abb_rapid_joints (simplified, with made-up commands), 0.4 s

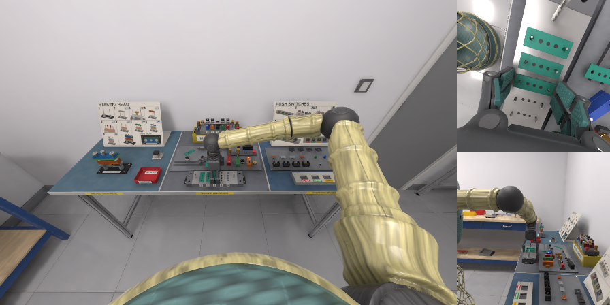R joints 94 33 71 109 -92 -73 -4, 673 -34 31, 1 0 -100, 99 -16 1, 79. Torso joints 687. Head -10 42. Camera 133 -14 684, 73 -13 -67, -17 -99 0
MoveAbsJ [94.4,32.5,71.4,109.1,-92.1,-73.5,-4.5], v10, fine, tool0;
g_MoveTo 79.0;
Set_torso [687.1];
Set_head [-9.7,42.0];

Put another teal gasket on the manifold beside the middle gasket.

MoveAbsJ [94.0,32.6,72.3,109.3,-92.9,-74.1,-3.6], v40, fine, tool0;
g_MoveTo 86.9;
Set_torso [693.5];
